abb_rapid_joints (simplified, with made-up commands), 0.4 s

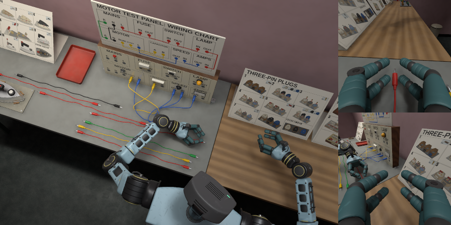R joints -1 58 3 118 108 -46 44, 501 -208 209, 55 78 -30, 82 -57 0, 22, tips 18 -19 131, 19 19 131, -19 19 131, -19 -20 131. L joints 18 36 -29 97 99 -65 19, 458 65 51, 6 -90 -43, -100 -7 0, 17, tips 19 16 130, 19 -16 130, -19 -16 130, -19 16 130. Torso joints 662. Base. Camera -126 70 1682, 38 10 -92, 32 -95 2
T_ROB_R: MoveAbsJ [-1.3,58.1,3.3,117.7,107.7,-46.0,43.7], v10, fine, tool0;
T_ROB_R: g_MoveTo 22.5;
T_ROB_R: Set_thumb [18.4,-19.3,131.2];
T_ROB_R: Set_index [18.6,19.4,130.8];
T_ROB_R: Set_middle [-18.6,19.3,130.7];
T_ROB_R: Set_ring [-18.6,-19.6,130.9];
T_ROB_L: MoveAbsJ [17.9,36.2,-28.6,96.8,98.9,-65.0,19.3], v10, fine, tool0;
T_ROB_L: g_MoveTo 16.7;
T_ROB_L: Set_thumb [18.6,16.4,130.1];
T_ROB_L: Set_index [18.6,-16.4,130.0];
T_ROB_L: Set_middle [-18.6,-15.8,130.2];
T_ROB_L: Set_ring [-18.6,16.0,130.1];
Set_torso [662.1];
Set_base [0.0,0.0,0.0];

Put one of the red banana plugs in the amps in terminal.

T_ROB_R: g_MoveTo 22.8;
T_ROB_R: Set_thumb [18.4,-19.2,131.3];
T_ROB_R: Set_index [18.6,19.2,131.1];
T_ROB_R: Set_middle [-18.6,19.6,130.8];
T_ROB_R: Set_ring [-18.6,-19.8,131.0];
T_ROB_L: MoveAbsJ [16.5,34.6,-28.9,93.2,99.4,-64.5,14.7], v60, fine, tool0;
T_ROB_L: g_MoveTo 5.6;
T_ROB_L: Set_thumb [18.6,13.8,129.8];
T_ROB_L: Set_index [18.6,-12.1,129.3];
T_ROB_L: Set_middle [-18.6,-11.7,128.9];
T_ROB_L: Set_ring [-18.6,12.6,129.1];
Set_base [0.2,0.0,0.0];
